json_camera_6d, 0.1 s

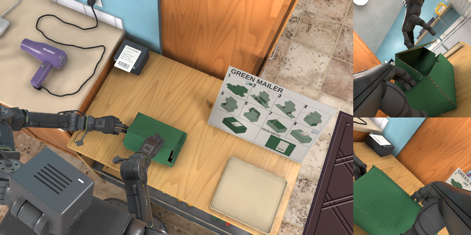R -101 117 1342, 5 22 97, 41 -89 18, 79, tips 12 -6 104, 18 83 106, 3 87 105, -10 87 102, -24 87 87. L -223 59 1455, 64 29 71, -77 21 61, 46, tips 12 -10 105, 20 -69 105, 5 -68 105, -8 -34 55, -18 -33 50. Base. Camera 2230, 2 -35 -94
{"right": {"position": [-0.101, 0.117, 1.342], "rotation": [-0.911, -0.391, 0.132, 0.410, -0.893, 0.185], "gripper": 0.079, "thumb": [0.012, -0.006, 0.104], "index": [0.018, 0.083, 0.106], "middle": [0.003, 0.087, 0.105], "ring": [-0.010, 0.087, 0.102], "little": [-0.024, 0.087, 0.087]}, "left": {"position": [-0.223, 0.059, 1.455], "rotation": [-0.030, 0.935, -0.353, -0.765, 0.206, 0.610], "gripper": 0.046, "thumb": [0.012, -0.010, 0.105], "index": [0.020, -0.069, 0.105], "middle": [0.005, -0.068, 0.105], "ring": [-0.008, -0.034, 0.055], "little": [-0.018, -0.033, 0.050]}, "base": [0.000, 0.000, 0.000]}

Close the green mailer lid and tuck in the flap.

{"right": {"position": [-0.099, 0.112, 1.346], "rotation": [-0.911, -0.391, 0.133, 0.410, -0.893, 0.187], "gripper": 0.062, "thumb": [0.012, 0.007, 0.105], "index": [0.018, 0.086, 0.105], "middle": [0.003, 0.076, 0.105], "ring": [-0.010, 0.075, 0.102], "little": [-0.023, 0.078, 0.091]}, "left": {"position": [-0.225, 0.064, 1.464], "rotation": [-0.031, 0.935, -0.352, -0.787, 0.194, 0.586], "gripper": 0.031, "thumb": [0.012, -0.010, 0.105], "index": [0.018, -0.045, 0.100], "middle": [0.005, -0.060, 0.104], "ring": [-0.008, -0.034, 0.055], "little": [-0.017, -0.033, 0.050]}, "base": [0.000, 0.000, 0.000]}
